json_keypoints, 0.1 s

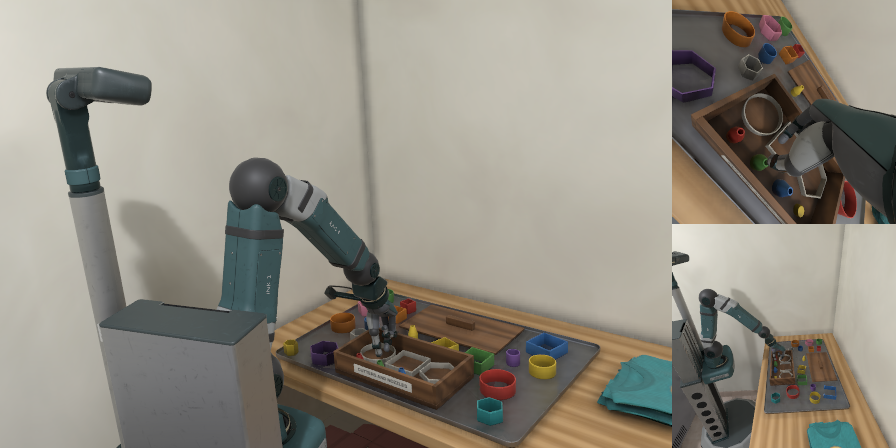R 454 -100 73, -20 -4 -98, 97 -14 -19, 12, tips 15 28 124, 15 66 125, 7 44 69. Camera -779 -575 780, 87 40 -29, 39 -92 -8
{"arm": {"points": [478.3, -95.3, 190.2, 438.7, -97.8, 75.9, 469.8, -102.4, 69.7], "thumb": [15.0, 27.5, 124.3], "index": [15.5, 65.6, 125.0], "middle": [6.7, 43.5, 69.4]}}

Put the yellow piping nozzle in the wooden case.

{"arm": {"points": [516.1, -104.6, 204.0, 483.1, -99.1, 87.7, 514.0, -106.3, 83.0], "thumb": [15.2, 27.1, 123.6], "index": [14.6, 66.0, 125.0], "middle": [6.7, 43.6, 70.7]}}
